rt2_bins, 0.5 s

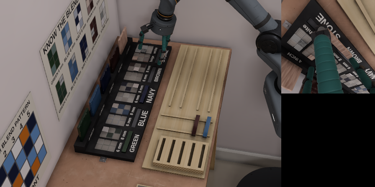R 548 -362 64, 23 -6 -97, -93 26 -24, 117. Base. Camera 562 1156 1309, 3 -71 -70, -100 2 -6

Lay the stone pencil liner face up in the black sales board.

0 134 95 113 128 128 128 28 128 128 128
